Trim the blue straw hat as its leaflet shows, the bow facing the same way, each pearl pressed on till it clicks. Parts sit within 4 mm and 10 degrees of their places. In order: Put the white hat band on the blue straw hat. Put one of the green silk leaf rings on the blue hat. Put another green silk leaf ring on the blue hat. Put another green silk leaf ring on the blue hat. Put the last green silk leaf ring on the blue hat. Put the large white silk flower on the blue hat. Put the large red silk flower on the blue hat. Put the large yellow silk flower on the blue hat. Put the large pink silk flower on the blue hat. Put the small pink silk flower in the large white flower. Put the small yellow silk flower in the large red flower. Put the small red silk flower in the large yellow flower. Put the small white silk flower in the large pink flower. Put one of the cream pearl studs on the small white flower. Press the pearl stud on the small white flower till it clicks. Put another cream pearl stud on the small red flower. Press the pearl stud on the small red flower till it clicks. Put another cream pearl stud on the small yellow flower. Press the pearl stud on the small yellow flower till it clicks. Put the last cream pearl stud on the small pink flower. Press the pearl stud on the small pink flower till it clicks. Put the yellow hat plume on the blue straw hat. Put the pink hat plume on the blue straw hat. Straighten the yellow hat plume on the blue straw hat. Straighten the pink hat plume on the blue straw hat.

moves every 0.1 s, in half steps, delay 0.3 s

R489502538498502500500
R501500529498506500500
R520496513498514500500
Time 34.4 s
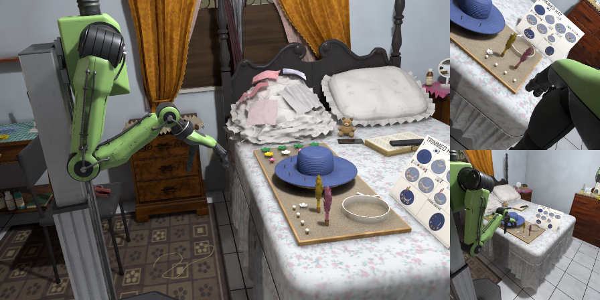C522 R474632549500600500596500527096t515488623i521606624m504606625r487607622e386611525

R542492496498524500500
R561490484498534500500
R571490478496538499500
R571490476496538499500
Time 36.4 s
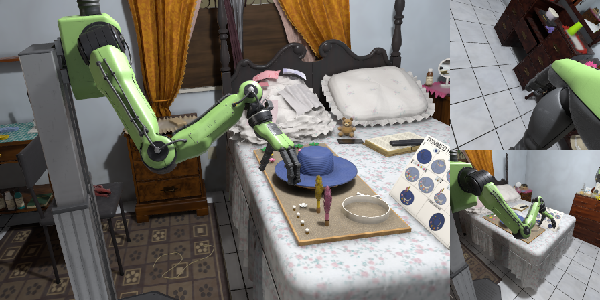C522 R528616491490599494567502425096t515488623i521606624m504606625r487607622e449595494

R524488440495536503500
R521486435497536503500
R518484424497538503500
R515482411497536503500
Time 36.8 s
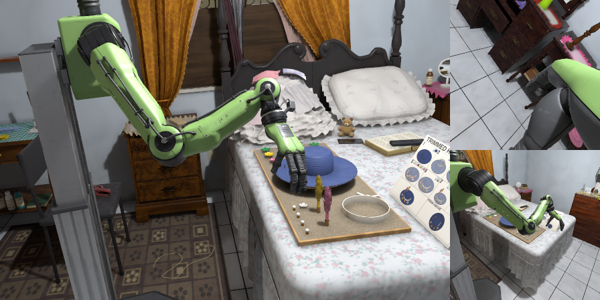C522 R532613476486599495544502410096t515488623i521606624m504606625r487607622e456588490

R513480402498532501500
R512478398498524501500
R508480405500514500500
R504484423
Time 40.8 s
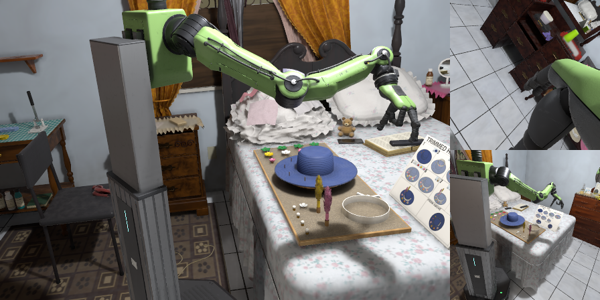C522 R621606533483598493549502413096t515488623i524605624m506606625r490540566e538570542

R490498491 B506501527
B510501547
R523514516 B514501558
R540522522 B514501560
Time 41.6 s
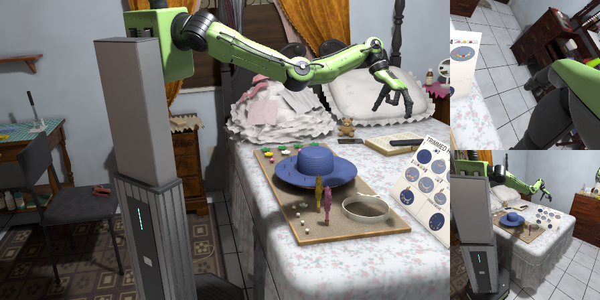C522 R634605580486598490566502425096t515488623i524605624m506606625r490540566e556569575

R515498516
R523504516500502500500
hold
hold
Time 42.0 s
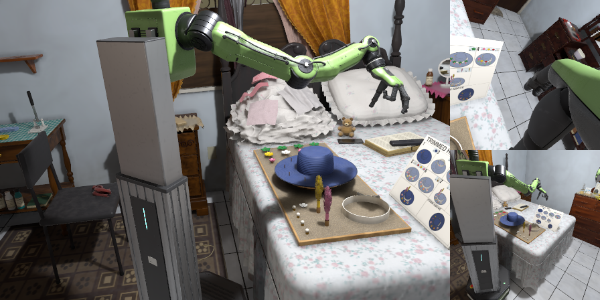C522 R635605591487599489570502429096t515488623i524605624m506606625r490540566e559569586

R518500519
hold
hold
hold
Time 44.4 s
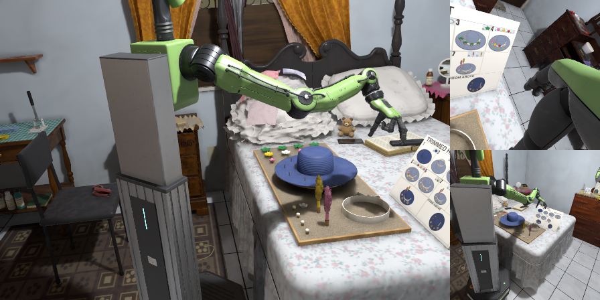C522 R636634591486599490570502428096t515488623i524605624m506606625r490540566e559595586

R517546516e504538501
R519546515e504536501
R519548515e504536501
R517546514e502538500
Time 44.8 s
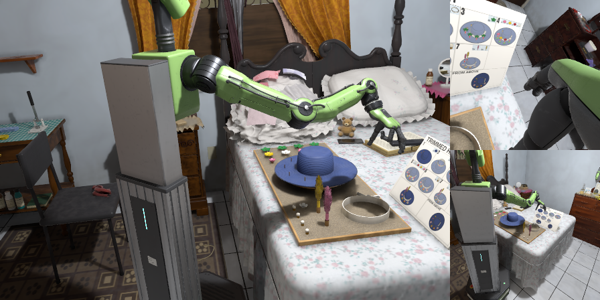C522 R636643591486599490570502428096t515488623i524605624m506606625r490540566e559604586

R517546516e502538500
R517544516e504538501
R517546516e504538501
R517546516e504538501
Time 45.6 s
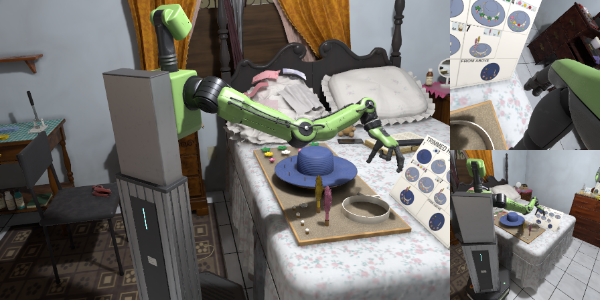C522 R636661591486599490570502428096t515488623i524605624m506606625r490540566e559622586

R515546514e502538500
R515544514e504536501
R517542514e504536501
R517544514e504538501
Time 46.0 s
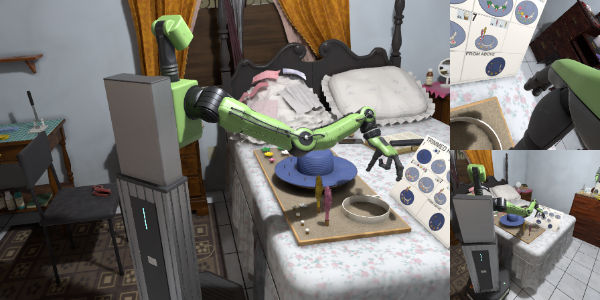C522 R636670591486599490570502428096t515488623i524605624m506606625r490540566e559631586

R515550514e504540501
R515550514e502540500
R515546514e502538500
R515544514e504538501
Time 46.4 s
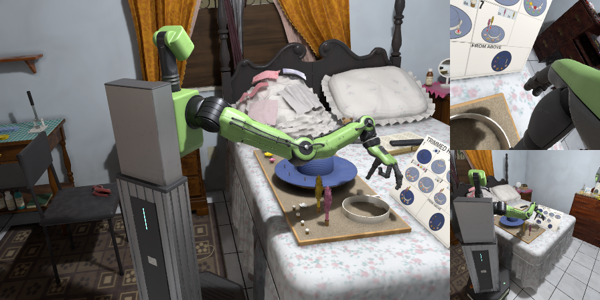C522 R636679591486599490570502428096t515488623i524605624m506606625r490540566e559640586

R515544514e504538501
R515542514e504536501
R515538514e504534499
R515530514e504530499
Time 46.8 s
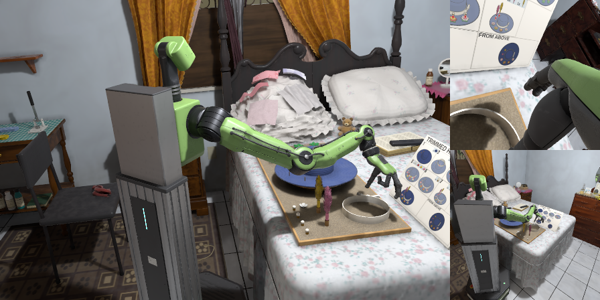C522 R636688591486599490570502428096t515488623i524605624m506606625r490540566e559649586

R515522514e504520499
R515514514
hold
R513504513
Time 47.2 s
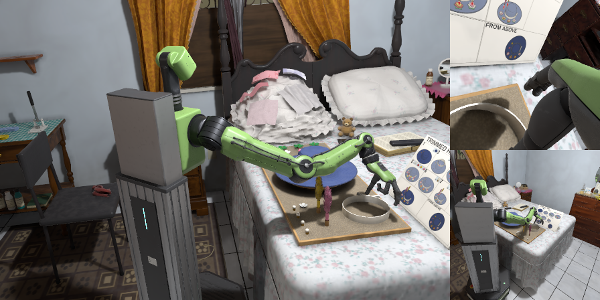C522 R637695592486599490570502428096t515488623i524605624m506606625r490540566e559657586

hold
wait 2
R513498513
R513484513e504478501
R516472512e504464501
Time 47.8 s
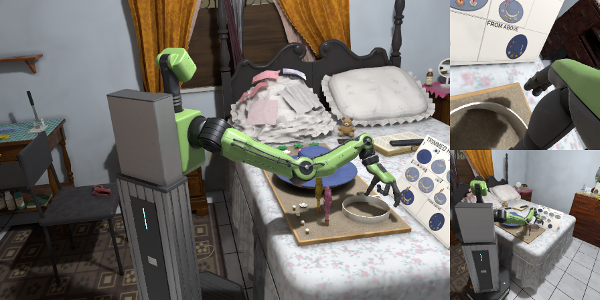C522 R637696592486599490570502428096t515488623i524605624m506606625r490540566e559659586

R516470512e504460501
R513486513e502476500
hold
R515504514
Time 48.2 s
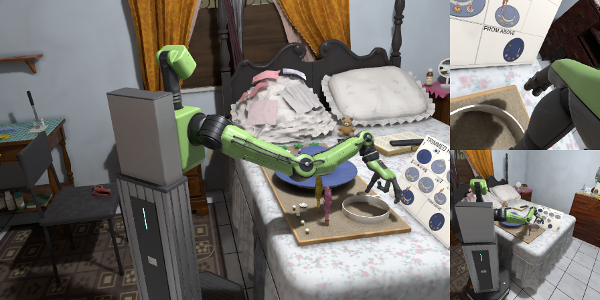C522 R637692591486599490570502428096t515488623i524605624m506606625r490540566e560656586

hold
hold
B499500500
B496500500
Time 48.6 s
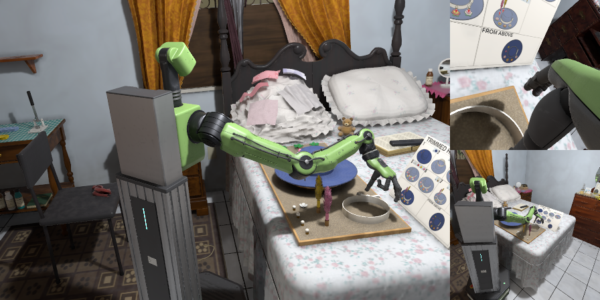C522 R636690592486599490570502428096t515488623i524605624m506606625r490540566e559654586

B491500500
B489500502
B493500503
B498500494
B501500477
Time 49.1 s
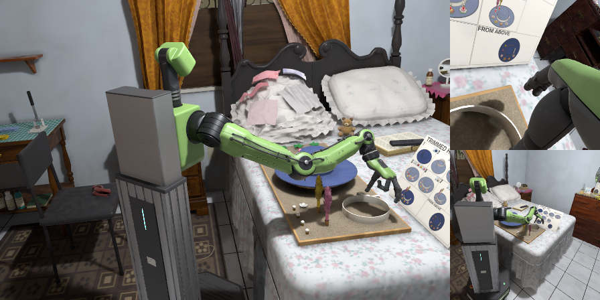C522 R636690589486598490569502428096t515488623i524605624m506606625r490540566e558654584

R518504510 B501500467
B500500474
hold
R516502518
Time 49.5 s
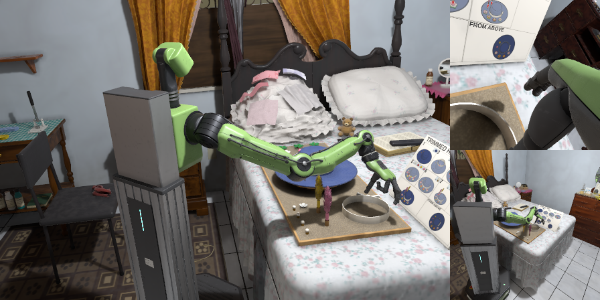C522 R634690585486598490568502427096t515488623i524605624m506606625r490540566e557654581

hold
hold
hold
hold
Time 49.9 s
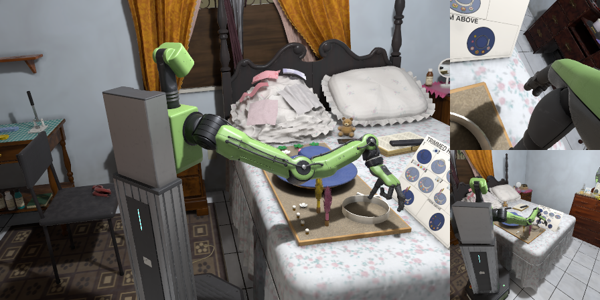C522 R633690575486599491565502424096t515488623i524605624m506606625r490540566e556653575

hold
hold
R516492512e504482501
R516478512e504470501
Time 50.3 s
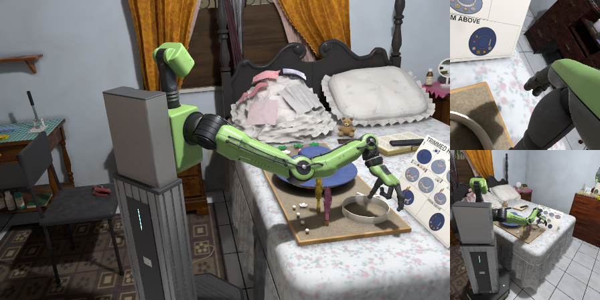C522 R633690575486599491565502424096t515488623i524605624m506606625r490540566e556654575

R518470512e504462501
R518478512e504468501
hold
hold
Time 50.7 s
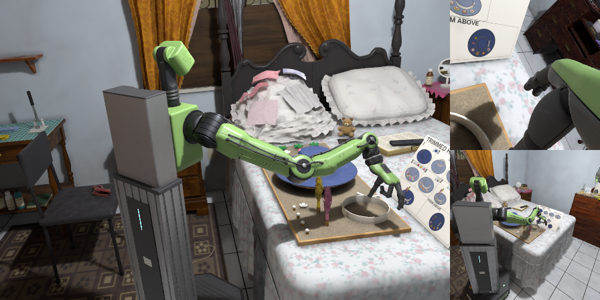C522 R633688575486599491565502424096t515488623i524605624m506606625r490540566e556651575

hold
hold
R524500522500492500500t500502501i500496501m500498500
R532504532500484498500t500510501i500486501m500489500
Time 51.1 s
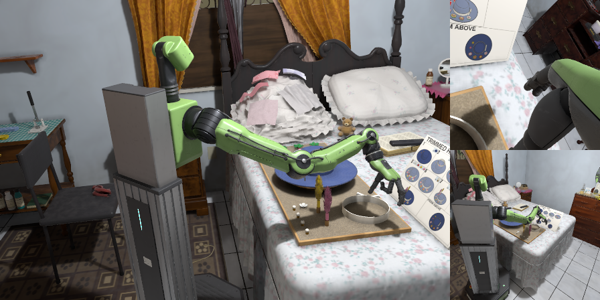C522 R633685575486599491565502424096t515488623i524605624m506606625r490540566e556648575

R534510541504490493500t500511501i500486501m500488500
R530514540509504488500t500513501i500489500m500488500
R521516532509518486500t500512500i500490500m500488500
R511516521509528488500t500512500i500489500m500488500
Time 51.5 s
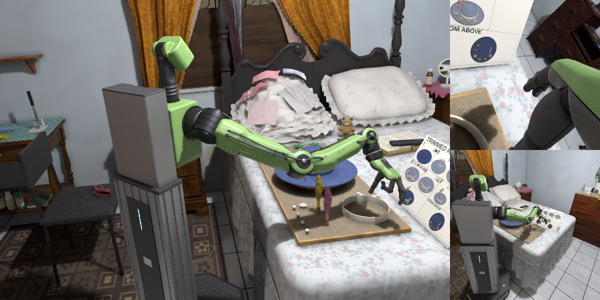C522 R635685577487599491569502427096t515491624i524600626m506603625r490540566e556648576

R505518514507534487500t500512500i500489500m500488500
R501520513507534487500t500512500i500490500m500488500
R499526512505532487500t500509500i500495500m500495500
R501530515505528487500t500502500i500496500m500495500
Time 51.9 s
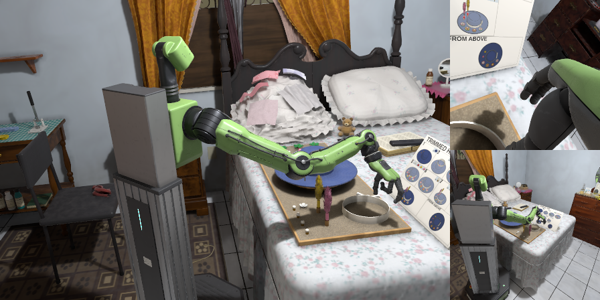C522 R636687581495600497562501421064t515507625i524584626m506587625r490540566e555650577

R508540516503516488500t500502500i500499500
R514546518501504494500t500507499i499494499m500494499r500500499
R517536516t500502500i500500499m500499500r500501500
Ri500501500
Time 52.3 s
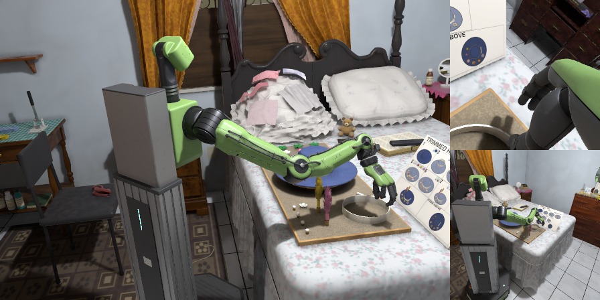C522 R634692581505600502542500409043t515518625i524575626m506577625r490540566e553653576

Rr500500501
hold
R517508514498498500500t500504500i500496500m500496500
R525520516498492500500t500506500i500495500m500495500
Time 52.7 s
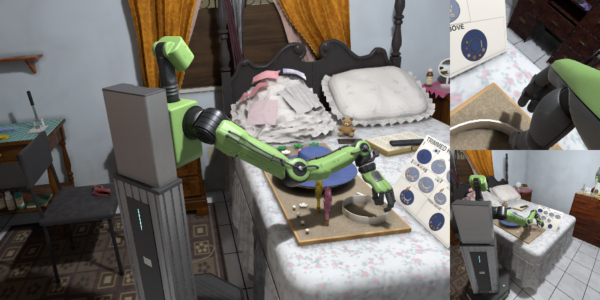C522 R634697581508600503541500409038t515521624i524573625m506574625r490541566e552655576

R531534516500486500500i500495500m500495500
R533546518500480500500t500504499m500498499r500500499
R532550522498478500500t501517495i499491498m500492497r500500497
R528546523498480500500t500506498i500497499m500497499r500500499
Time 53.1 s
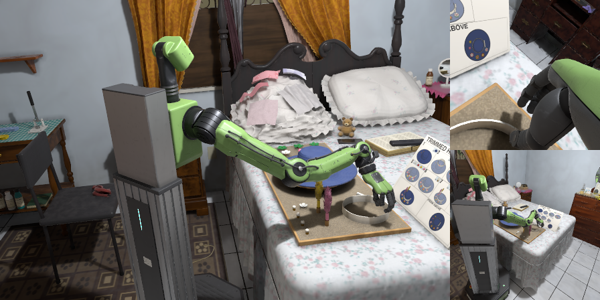C522 R635699582508600504544500410032t515524625i524571625m506570625r490540567e552656576

R524536520500486500500t501515496i499492498m500492498r500500498
R521524517t499491503i501503501m501503502r500500502
hold
hold
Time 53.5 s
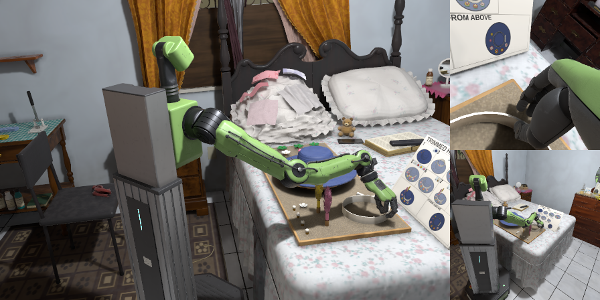C522 R638707583507600505557500418015t516535622i523564624m506565624r490540565e551657577

R515506514498500500500
hold
R516508512
Rt500506500i500496500m500496500
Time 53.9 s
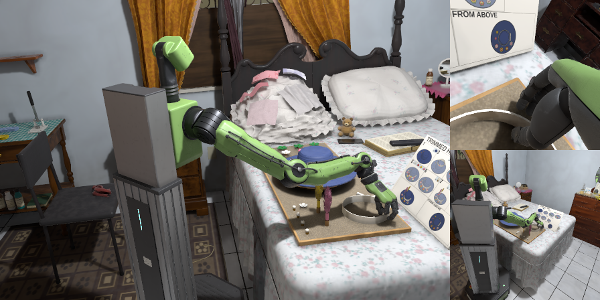C522 R638708583507600505558500419026t515527625i524567625m507567625r490540566e551657578

Rt500507500m500495500
Ri500495500m500495500
Rt500506500i500495500m500495500
Rt500505500i500495500m500495500
Rt500505500i500495500m500495500
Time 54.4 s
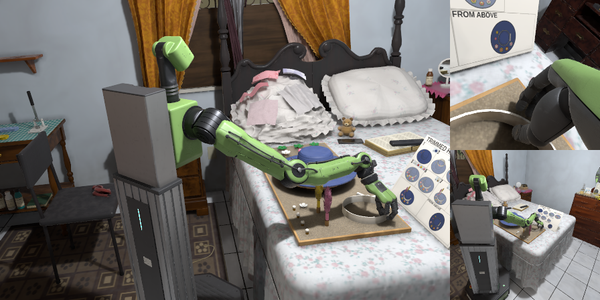C522 R638708583507600505558500419017t515531625i524564625m507564625r490540566e551657578

Rt500505500i500495500m500495500
Rt500505500i500495500m500495500
Rt500505500i500495500m500494500
Ri500495500m500495500
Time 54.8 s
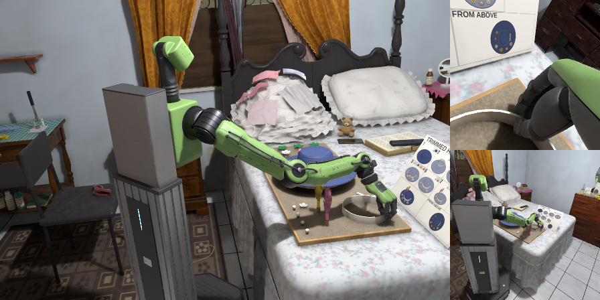C522 R638708583507600505558500419006t515537625i524558625m507558625r490540566e551657578

Rt501509497i499497499m499497498r500500499
Rt502517493i498494497m499494496r500500497
R515506514t503523490i497492496m499491494
R512496511500506500500t503521491i497491496r500500497
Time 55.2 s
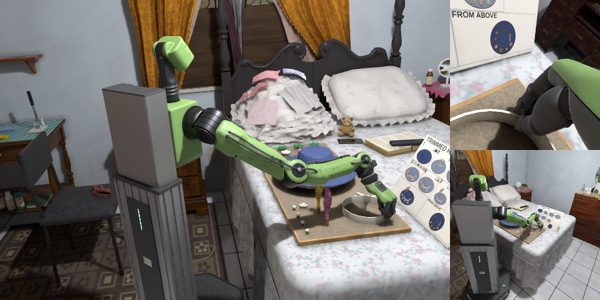C522 R638708583507600505558500419000t515540625i525553626m507553626r490540566e551657578

R508484508500512500500i497490495m499489494r500500497
R506476508500516500500t502520491
R506476510500514500500i498490496m498490495r500500497
R510488511498510500500
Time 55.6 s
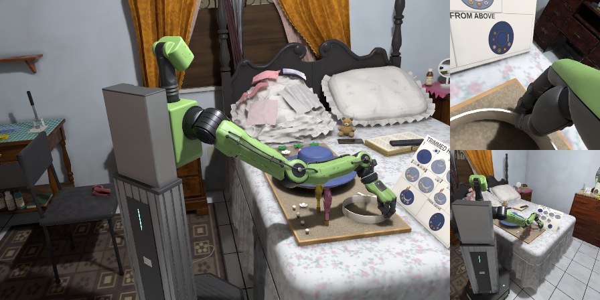C522 R638707583507600505556500417000t515543624i523554625m507554625r490540563e551657578

R511500513t502521491r500501497
hold
hold
R517506514r500501498
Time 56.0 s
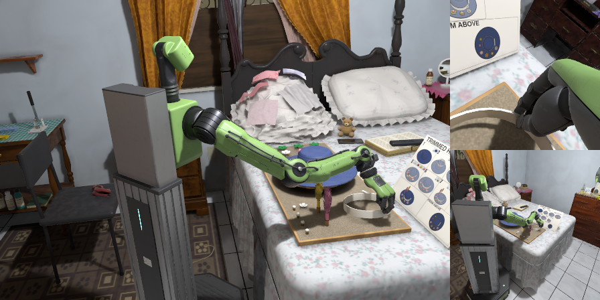C522 R636702582508600504549500413000t515543624i523554625m507553625r490540560e552656577

R517500514e503488503
R517486514e503476503
R517472514500500500500r500501499e503462503
R515460514e503452503
R515452516e504448501
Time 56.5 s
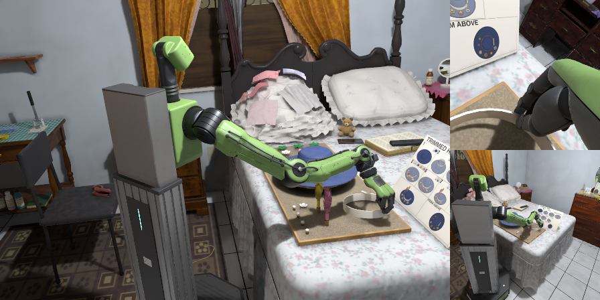C522 R636702582508600504549500413000t515543624i523554625m506553625r490542557e552656576

R515450516e504448501
R517454514e504448501
R515458514e504448501
R515458514e504448501
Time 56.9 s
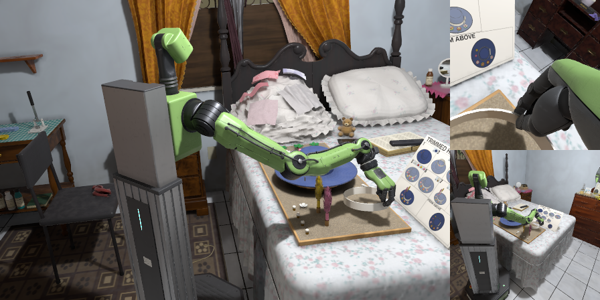C522 R636693582508600504549500413000t515543624i523554625m506553625r490543556e552648576

R515460514e504448501
R517460514e503448503
R517460514e503450503
R517458516e504450501
